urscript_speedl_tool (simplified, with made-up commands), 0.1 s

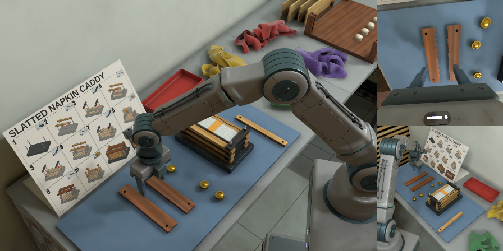R -106 985 693, -1 100 -1, 66 1 75, 66. Base. Camera 1091, 0 73 68, 100 0 0

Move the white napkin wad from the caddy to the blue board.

speedl(in_tool([0.006, 0.210, -0.118, 0.01, 0.02, -0.05]), a=5)
rq_move(102)
set_base([0.000, 0.000, 0.00])
